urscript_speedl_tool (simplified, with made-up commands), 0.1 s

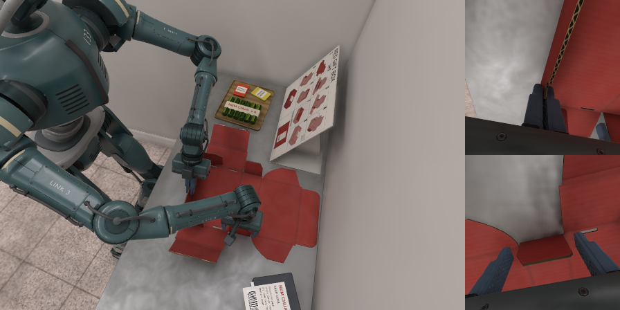R 63 865 322, -1 100 0, -97 -1 22, 84. L -96 851 451, -7 94 -34, 97 -1 -24, 3. Base. Camera 1658, 4 82 57, 100 -5 0

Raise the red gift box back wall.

right: speedl(in_tool([-0.006, 0.047, -0.029, 0.00, 0.00, 0.00]), a=5)
right: rq_move(60)
left: speedl(in_tool([0.000, 0.000, 0.000, 0.00, 0.00, 0.00]), a=5)
left: rq_move(255)
set_base([0.000, 0.000, 0.00])
